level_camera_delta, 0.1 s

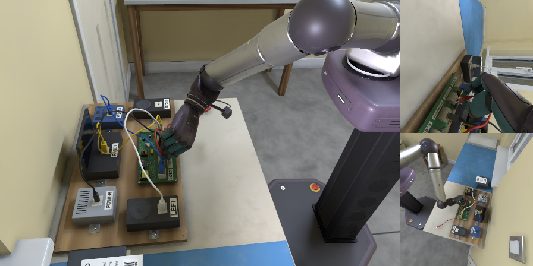R -75 586 561, -72 69 -9, 12 -1 -99, 0, tips 11 39 123, 20 57 126, 6 45 63, -10 43 56, -22 42 51. Base. Camera 656, 2 68 74, 100 -3 0

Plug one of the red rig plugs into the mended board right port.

R500507502497500500501t512522491i500473486m500500500r500500500l500500500 B500500500
